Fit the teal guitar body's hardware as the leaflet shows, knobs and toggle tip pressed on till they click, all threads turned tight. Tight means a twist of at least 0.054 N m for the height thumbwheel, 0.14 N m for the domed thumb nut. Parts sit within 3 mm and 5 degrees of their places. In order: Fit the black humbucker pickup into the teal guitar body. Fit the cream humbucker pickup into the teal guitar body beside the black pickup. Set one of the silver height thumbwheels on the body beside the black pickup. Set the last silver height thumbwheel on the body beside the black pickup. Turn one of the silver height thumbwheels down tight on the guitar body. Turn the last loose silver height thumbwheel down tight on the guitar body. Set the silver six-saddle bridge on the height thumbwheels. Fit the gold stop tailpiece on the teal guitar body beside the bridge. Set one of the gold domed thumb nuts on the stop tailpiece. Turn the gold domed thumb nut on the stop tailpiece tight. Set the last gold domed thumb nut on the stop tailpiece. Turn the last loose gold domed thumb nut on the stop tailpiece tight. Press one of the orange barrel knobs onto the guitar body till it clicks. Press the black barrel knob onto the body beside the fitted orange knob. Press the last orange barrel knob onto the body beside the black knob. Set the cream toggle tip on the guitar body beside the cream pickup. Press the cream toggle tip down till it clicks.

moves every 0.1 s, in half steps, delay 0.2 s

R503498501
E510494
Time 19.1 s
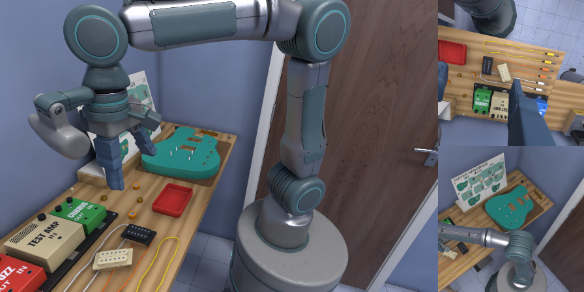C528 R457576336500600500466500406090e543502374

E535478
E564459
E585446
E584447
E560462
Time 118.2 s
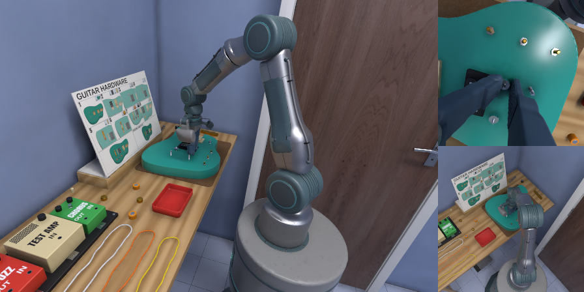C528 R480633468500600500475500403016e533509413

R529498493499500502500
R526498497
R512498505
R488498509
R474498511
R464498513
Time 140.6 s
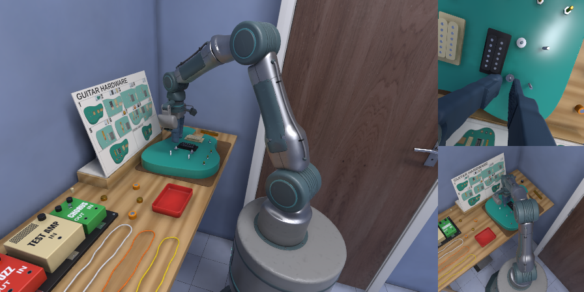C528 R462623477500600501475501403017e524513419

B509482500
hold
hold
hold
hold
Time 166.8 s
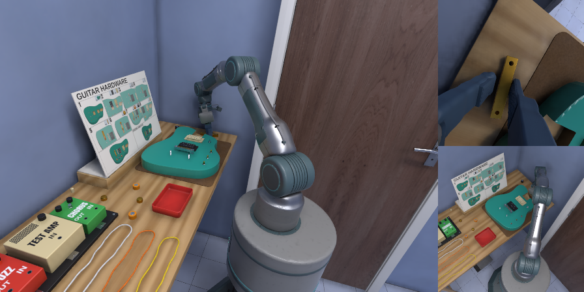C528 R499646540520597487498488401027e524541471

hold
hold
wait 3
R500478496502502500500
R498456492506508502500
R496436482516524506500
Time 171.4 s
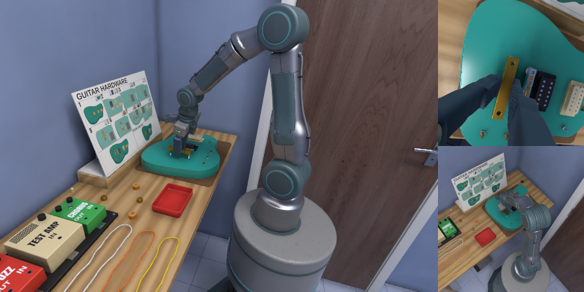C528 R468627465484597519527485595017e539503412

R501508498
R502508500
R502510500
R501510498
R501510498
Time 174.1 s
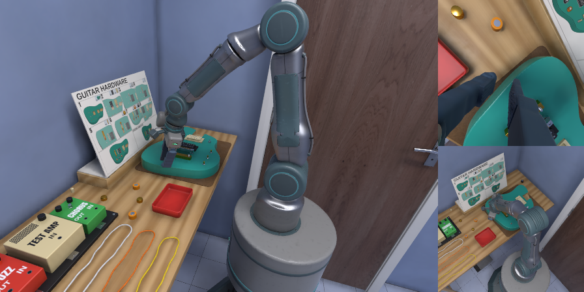C528 R455628439476596513460477589026e538502406

R451522399513424493500
R458520411510432493500
R470514432508448493500
R479510452505464496500
R489510474502480499500
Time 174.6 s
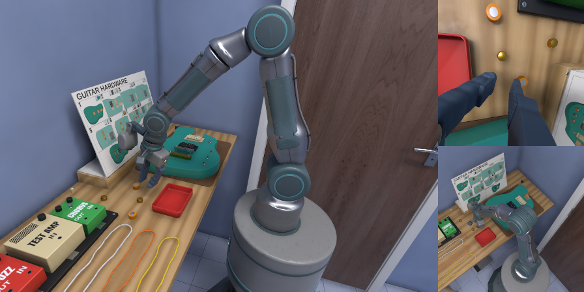C528 R443634413476597508412474541026e528505401

R498512492500492500500
R502510501
hold
R502498500
hold
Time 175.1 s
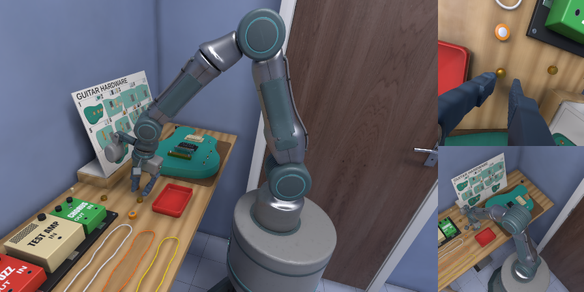C528 R440637407477597507406476524026e523507399

hold
hold
hold
R503498503
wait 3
R500518492
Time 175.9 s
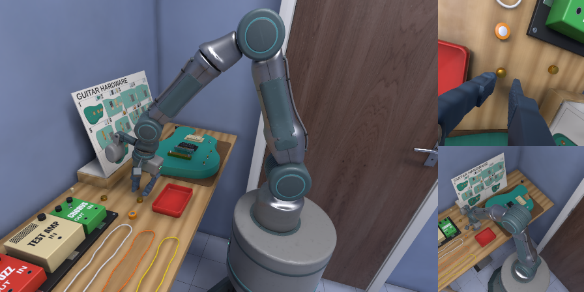C528 R440637407476597507406476524026e523507399

R498538484498500500500
R499548486
R501540494
R501522498
R502506500
hold
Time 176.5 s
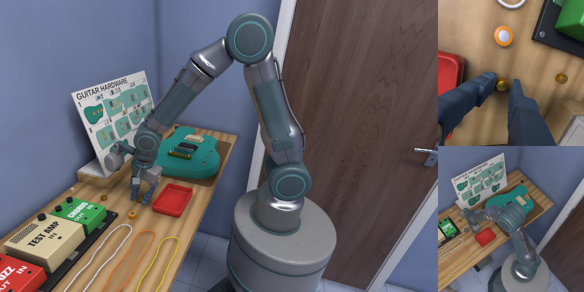C528 R440645405477597506406476525026e517509399

hold
R500504500500500502495
hold
hold
hold
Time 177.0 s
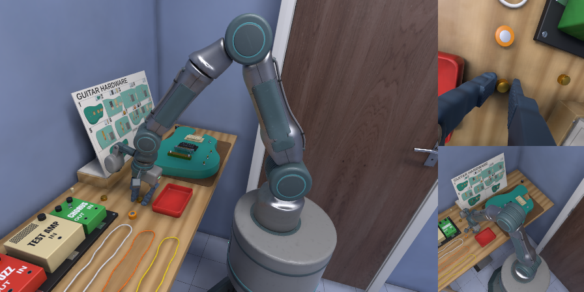C528 R440646404477597506406476525025e516510399

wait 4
R502500501500500500480
hold
hold
R500498502500500502500
hold
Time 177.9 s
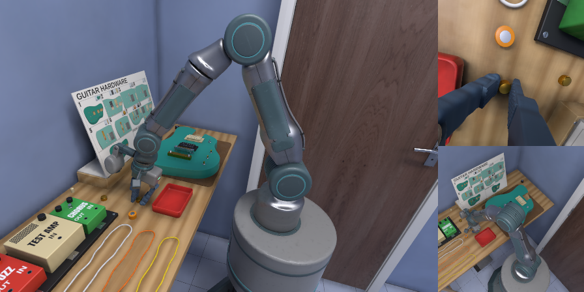C528 R440646404477597506406476525020e516510399

hold
R502498500
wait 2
R502478501
R506458507
R511446530500498502500
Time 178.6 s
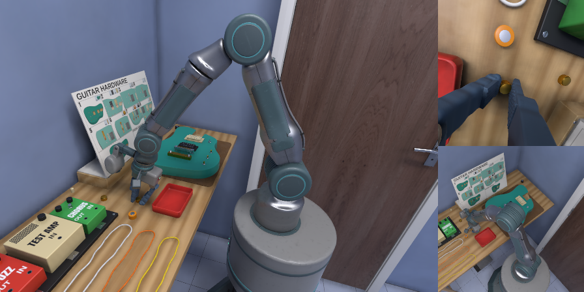C528 R440646404477597506406476525018e517509399

R518448557500494502500
R525454591503492503500
R531458612505492503500
R536460625505492503500
R536458628504490501500
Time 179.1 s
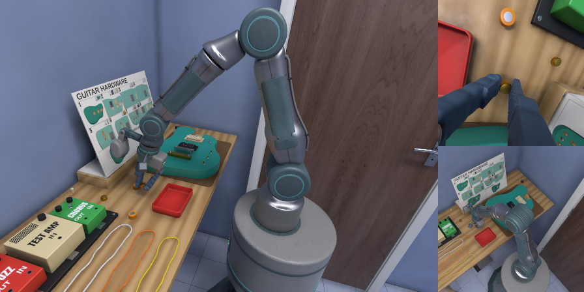C528 R442635415475597506406474521018e526506402

R536454628504490499500
R537454626502490500500
R534466619500490500500
R532484605500492498500
R524500582500494498500
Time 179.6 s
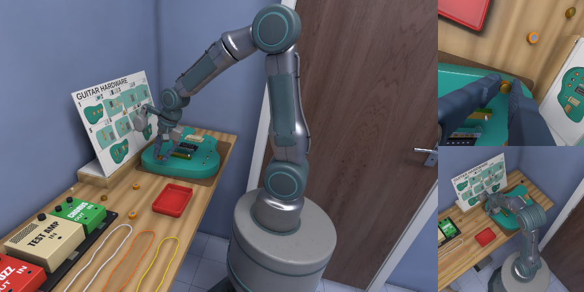C528 R451625446473596505405472513018e536503410

R517506559500496498500
R510512529
R505512510
R502508498500500500500
R502502498
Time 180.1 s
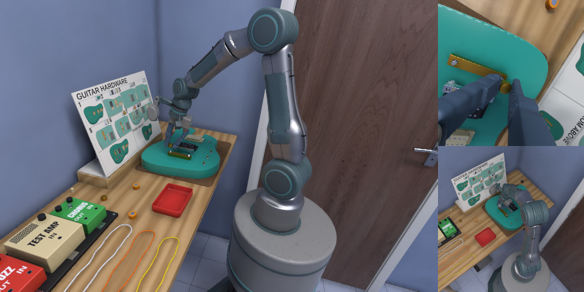C528 R456624465473596502404473508018e534505417

hold
hold
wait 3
R500498496
hold
hold
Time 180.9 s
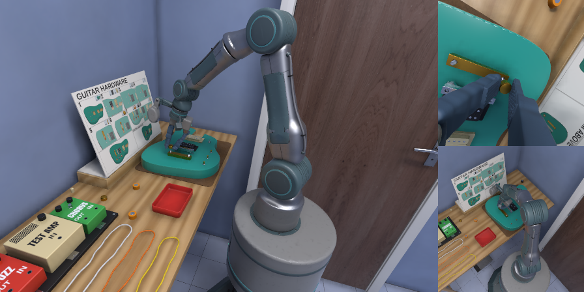C528 R456626465473596502404473508018e534505418

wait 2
R504502498
R504506498
R504508498
R502508498
R502510498
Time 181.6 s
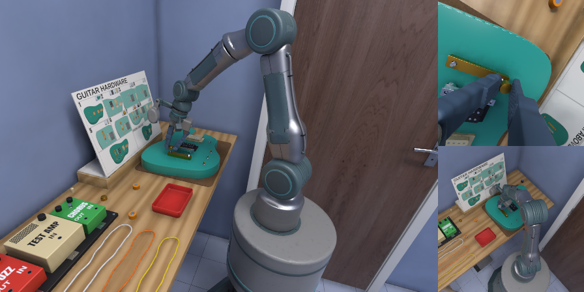C528 R456627465473596502404473508018e533505418

R502510498
R502508498
hold
hold
R502498498
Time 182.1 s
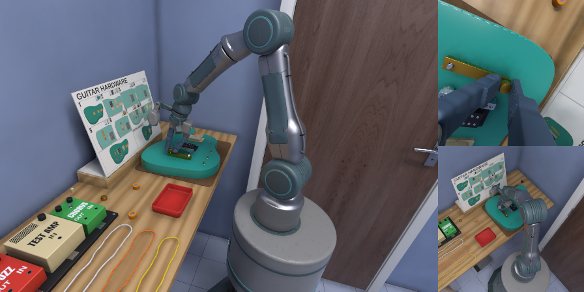C528 R456629465473596502404473508018e532506419

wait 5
R502498498500500500510
R502498500500500500505
hold
hold
R504498498500498498500
R502500498499498490500
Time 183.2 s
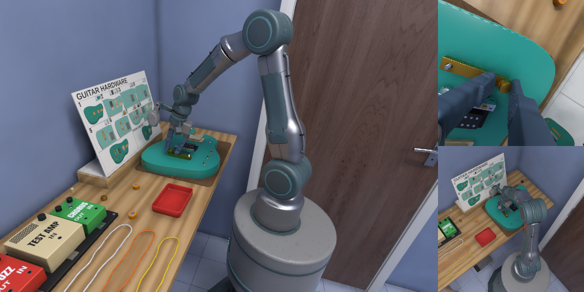C528 R456630465473596502404473508028e532506419

R502500498499500482500
R500500500499500484500
R500500500
hold
hold
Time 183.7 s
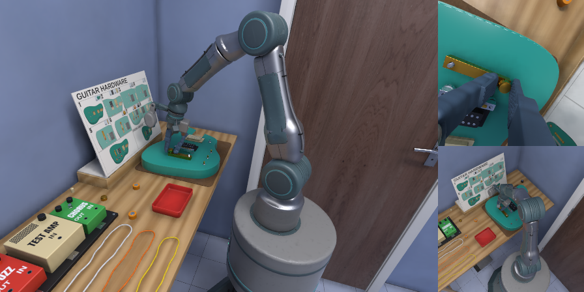C528 R456630465483599501402483507023e528508420

R500498498
hold
hold
R499498486502502502500
R499500476
R504500476
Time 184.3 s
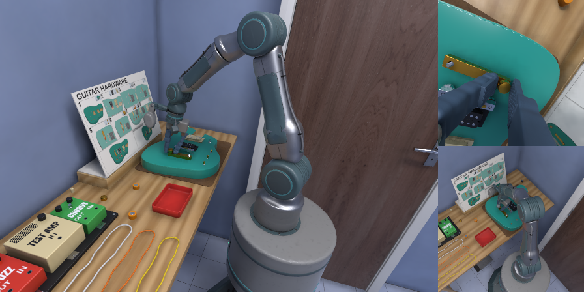C528 R456630465482598501402482508023e529507420

R509498489
R511496521
R511496547
R503498544
R491498519
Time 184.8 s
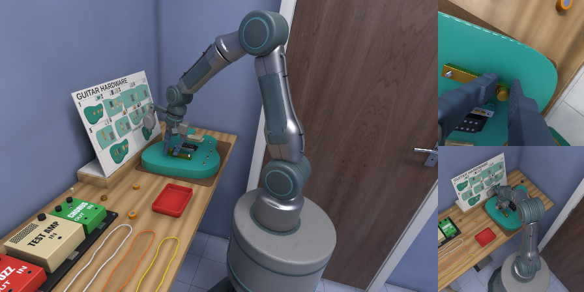C528 R456631463481598502402481508023e529507419

R486498475
R490498447
R503498452
R515498481
R518498523
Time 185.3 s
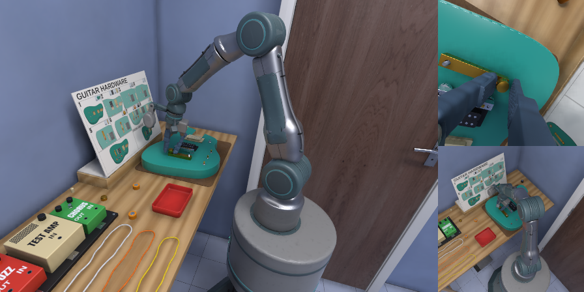C528 R455631464482598502402482508024e528507420

R512496551
R503498544
R491498519
R486498475
R490498447
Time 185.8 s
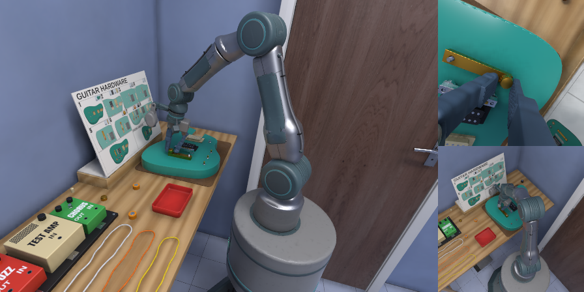C528 R456631468482598502402482508023e528508422

R503496452
R513498479
R518498523
R511498549
R503498546
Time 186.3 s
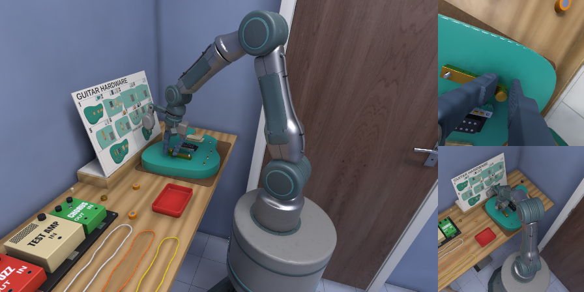C528 R456631462481598502402481508023e529507419

R491498517
R486496475
R490498447
R503498452
R513498479
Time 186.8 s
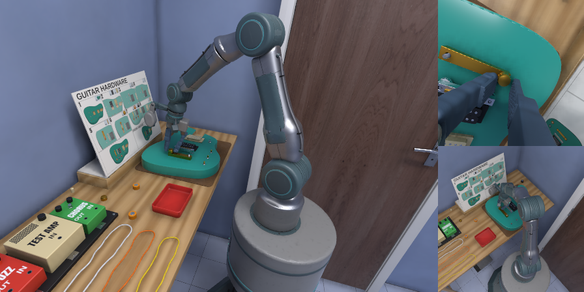C528 R455631467482598502402482508024e528508421

R518498523
R511496551
R501498544
R491498517
R486498475
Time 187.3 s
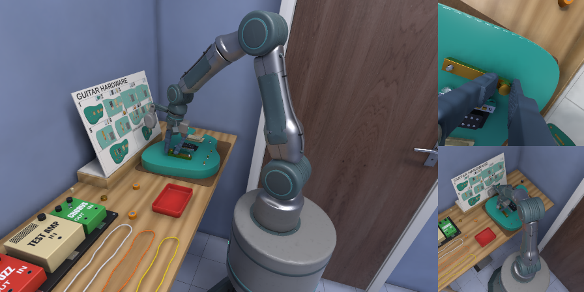C528 R456631466482598502402481508023e529507420

R490498447
R503496452
R513498479
R518498523
R511498549
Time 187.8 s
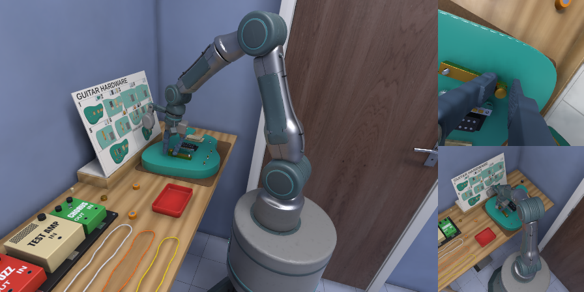C528 R455631461482598502402482508023e529507419

R501498544
R489498517
R484496475
R490498447
R493498452
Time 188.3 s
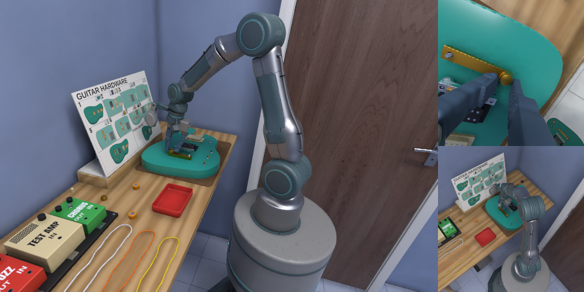C528 R455631469482598502402482508023e528508422

R494498476
hold
hold
hold
R508498497
